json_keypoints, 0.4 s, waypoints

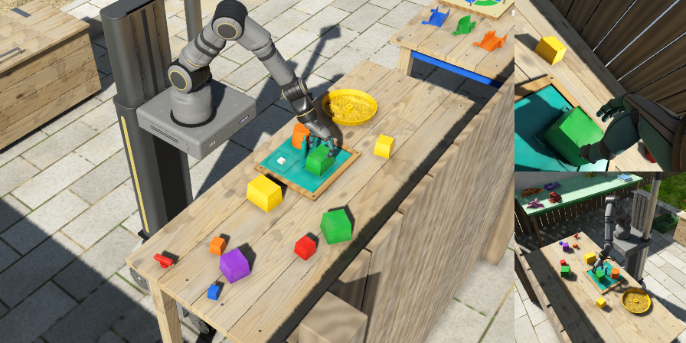R 442 174 89, -2 -2 -100, 100 0 -2, 53, tips 13 6 104, 18 71 105, 3 72 105. Base. Camera 1181 -1033 1335, -46 56 -69, 78 63 -2
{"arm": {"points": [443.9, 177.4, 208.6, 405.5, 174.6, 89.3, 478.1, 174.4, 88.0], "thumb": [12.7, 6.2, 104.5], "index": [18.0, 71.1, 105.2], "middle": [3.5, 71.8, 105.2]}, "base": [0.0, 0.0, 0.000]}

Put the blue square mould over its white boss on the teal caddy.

{"arm": {"points": [453.6, 73.7, 241.5, 424.1, 77.6, 122.0, 478.1, 65.3, 121.1], "thumb": [12.7, 14.4, 104.5], "index": [18.0, 62.7, 105.2], "middle": [3.5, 63.0, 105.2]}}
